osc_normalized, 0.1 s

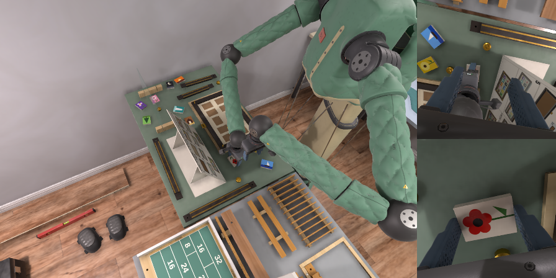R 542 271 43, 0 0 -100, 51 -86 0, 67. L 504 411 332, 0 0 -100, 92 39 0, 58. Base. Camera 731 945 1267, -3 -56 -83, -100 5 1

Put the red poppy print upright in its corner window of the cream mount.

[0.009, -0.103, 0.042, 0.000, -0.010, -0.246, -0.15, 0.000, 0.000, 0.000, 0.000, 0.000, 0.000, -0.05, 0.000, 0.000, 0.000]
